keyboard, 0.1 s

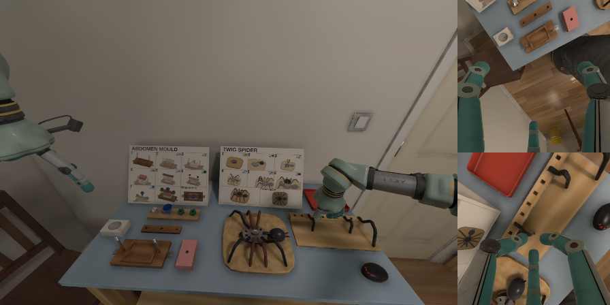R 368 502 399, 20 96 19, 2 19 -98, 23, tips 0 -20 147, 17 10 147, -17 10 147. L -395 233 256, 0 100 0, 100 0 -1, 142, tips 0 82 147, 71 -41 147, -71 -41 147. Base. Camera 630, 0 50 87, 100 0 0

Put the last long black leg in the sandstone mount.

R> d29 f2 s3 i1 q4 x1
